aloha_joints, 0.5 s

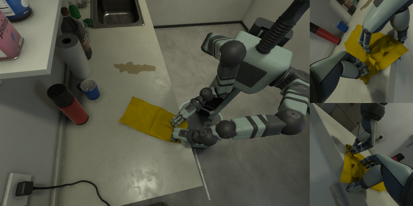R joints 130 -16 34 134 72 32 74, 463 -149 8, 36 -13 -92, 87 -32 38, 74, tips 12 -4 105, 18 83 105, 4 83 105, -11 83 102. L joints 102 -1 69 62 37 -27 -92, 543 -123 15, 1 -1 -100, -15 99 -1, 0, tips 14 -32 105, 19 -43 106, 3 -38 105, -11 -38 102. Torso joints 695. Camera 822 -136 755, -44 -22 -87, -55 83 7
[1.782, -0.015, 1.212, 1.082, 0.639, -0.466, -1.599, 0.00, 0.014, -0.032, 0.105, 0.019, -0.043, 0.106, 0.003, -0.038, 0.105, -0.011, -0.038, 0.102, 2.271, -0.280, 0.592, 2.339, 1.263, 0.558, 1.294, 0.92, 0.012, -0.004, 0.105, 0.018, 0.083, 0.105, 0.004, 0.083, 0.105, -0.011, 0.083, 0.102, 0.695]

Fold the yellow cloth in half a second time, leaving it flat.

[1.781, -0.015, 1.211, 1.081, 0.639, -0.466, -1.600, 0.00, 0.015, -0.052, 0.097, 0.016, -0.032, 0.101, 0.004, -0.033, 0.102, -0.011, -0.038, 0.102, 2.345, -0.212, 0.618, 2.341, 1.223, 0.532, 1.185, 0.92, 0.012, -0.003, 0.105, 0.018, 0.083, 0.105, 0.004, 0.083, 0.105, -0.010, 0.083, 0.102, 0.695]
